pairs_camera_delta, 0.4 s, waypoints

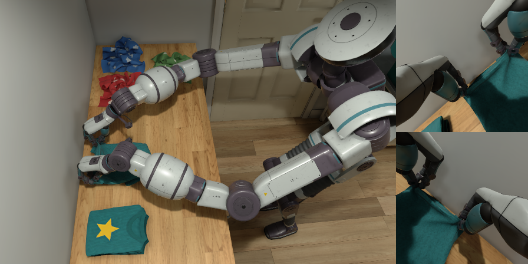R -442 43 1385, -22 62 75, -92 12 -37, 0, tips 21 46 153, 29 63 155, 7 61 154. L -422 183 1275, -23 63 74, 97 21 13, 0, tips 22 -49 153, 32 -63 154, 4 -59 153. Base. Camera 2019, 5 -61 -79

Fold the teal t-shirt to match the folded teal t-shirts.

R: position x=+21 y=-24 z=-25 rotation rx=-0.4 ry=-1.2 rz=+1.5 grip=+1 thumb thumb_x=+5 thumb_y=+35 thumb_z=-16 index index_x=-1 index_y=-24 index_z=-11 middle middle_x=+0 middle_y=-11 middle_z=-6 | L: position x=+22 y=-23 z=-24 rotation rx=-0.2 ry=-1.1 rz=+0.9 grip=+1 thumb thumb_x=+4 thumb_y=-33 thumb_z=-16 index index_x=-3 index_y=+22 index_z=-11 middle middle_x=+3 middle_y=+10 middle_z=-6 | base forward=+0 left=+0 turn_left=+0.0
